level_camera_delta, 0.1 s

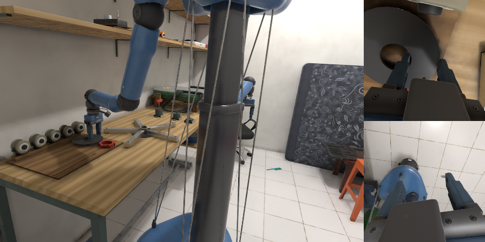R 428 355 1364, 0 100 0, 100 0 -3, 76. L -474 450 1152, -1 100 0, 36 1 93, 53. Base. Camera 483, 1 29 96, 100 -5 0

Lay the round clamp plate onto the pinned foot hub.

R500500500 L500493500500500500490 B500500500
